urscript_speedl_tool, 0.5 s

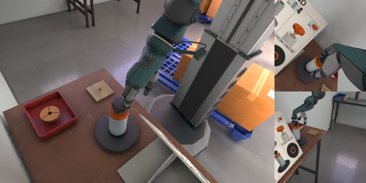R 44 359 281, -2 100 -1, -70 -2 -71, 38, tips 15 11 124, 17 85 126, 7 43 74. Camera 1329, 9 76 65, 99 -12 0

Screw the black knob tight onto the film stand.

speedl(in_tool([0.008, 0.054, 0.006, 0.00, 0.00, -0.01]), a=5)
rq_move(189)
set_thumb([0.000, 0.001, 0.001])
set_index([-0.001, -0.007, -0.001])
set_middle([0.000, 0.000, -0.001])
